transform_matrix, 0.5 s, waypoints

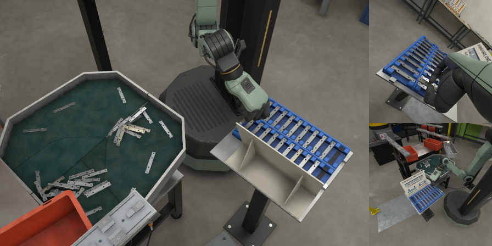R 146 426 127, -2 2 -100, -34 94 3, 0, tips 22 43 129, 25 69 131, 8 53 76, -13 51 68. Base. Camera 620 923 1010, -26 -52 -81, -89 45 -1
matrix: -0.939 -0.344 -0.018 0.146 -0.344 0.939 0.023 0.426 0.009 0.028 -1.000 0.127; gripper: 0.000; thumb: 0.022 0.043 0.129; index: 0.025 0.069 0.131; middle: 0.008 0.053 0.076; ring: -0.013 0.051 0.068
base: 0.000 0.000 0.000

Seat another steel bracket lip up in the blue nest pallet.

matrix: -0.942 -0.335 -0.028 0.031 -0.336 0.942 0.023 0.576 0.019 0.031 -0.999 0.127; thumb: 0.023 0.048 0.126; index: 0.026 0.063 0.128; middle: 0.008 0.053 0.077; ring: -0.013 0.051 0.067
